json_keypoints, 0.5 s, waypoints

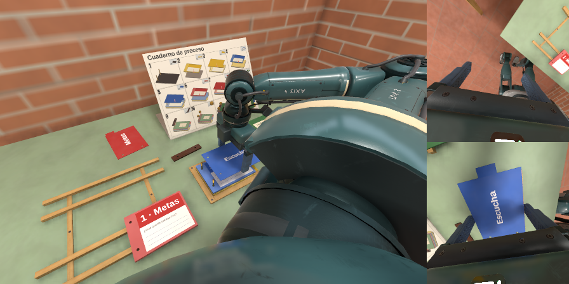R 252 -398 72, -1 0 -100, -92 39 1, 109. L 304 284 322, 0 0 -100, 0 -100 0, 110. Base. Head -54 43. Camera 78 -67 465, 43 -59 -68, -81 -59 0
{"right": {"points": [253.0, -398.3, 191.7, 311.7, -423.3, 71.3, 193.0, -372.4, 72.2]}, "left": {"points": [303.9, 284.4, 441.8, 303.8, 219.3, 321.9, 303.9, 349.3, 321.8]}, "base": [0.0, 0.0, 0.000], "head": [-0.936, 0.750]}

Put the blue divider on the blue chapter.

{"right": {"points": [258.6, -384.9, 188.6, 314.7, -409.0, 68.2, 201.0, -359.8, 69.0]}, "left": {"points": [304.1, 284.3, 441.7, 303.9, 219.3, 321.8, 304.0, 349.3, 321.7]}, "base": [-0.1, -0.1, 0.000]}
